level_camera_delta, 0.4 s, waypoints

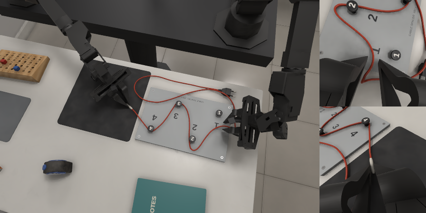R -137 654 277, 46 74 -49, -69 -4 -72, 6. L 199 636 185, -39 91 13, 24 -4 97, 22. Camera 1467, -3 93 37, 100 3 0

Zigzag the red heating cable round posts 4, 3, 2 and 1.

R501500500499500499494 L500502502500500500478
